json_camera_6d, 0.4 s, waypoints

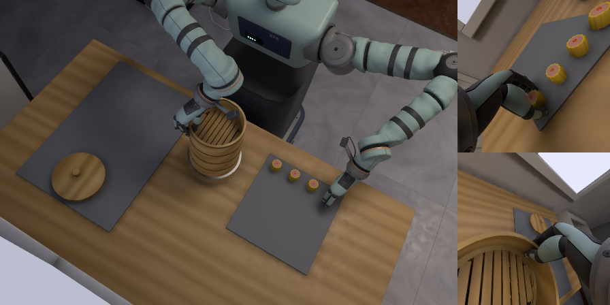R -101 -56 1035, -1 46 89, -95 27 -15, 0, tips 14 33 105, 18 45 106, 3 44 104. L 304 127 1183, -7 44 89, 64 -66 38, 38, tips 13 -14 105, 17 -64 106, 3 -64 105. Base. Camera 1916, 7 -44 -89
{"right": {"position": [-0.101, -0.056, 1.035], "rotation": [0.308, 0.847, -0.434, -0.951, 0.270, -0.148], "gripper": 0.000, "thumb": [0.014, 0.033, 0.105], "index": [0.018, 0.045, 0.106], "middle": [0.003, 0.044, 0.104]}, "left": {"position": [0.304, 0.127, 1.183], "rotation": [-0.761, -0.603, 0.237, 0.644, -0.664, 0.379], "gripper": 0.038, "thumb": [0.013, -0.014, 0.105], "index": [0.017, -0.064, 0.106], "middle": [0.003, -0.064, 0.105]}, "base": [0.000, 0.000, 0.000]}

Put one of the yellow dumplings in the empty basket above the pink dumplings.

{"right": {"position": [-0.101, -0.056, 1.036], "rotation": [0.307, 0.847, -0.434, -0.952, 0.271, -0.146], "gripper": 0.003, "thumb": [0.014, 0.030, 0.104], "index": [0.018, 0.049, 0.106], "middle": [0.003, 0.048, 0.104]}, "left": {"position": [0.304, 0.127, 1.183], "rotation": [-0.762, -0.603, 0.237, 0.644, -0.664, 0.379], "gripper": 0.012, "thumb": [0.014, -0.028, 0.103], "index": [0.017, -0.053, 0.104], "middle": [0.004, -0.057, 0.105]}, "base": [0.000, 0.000, 0.000]}
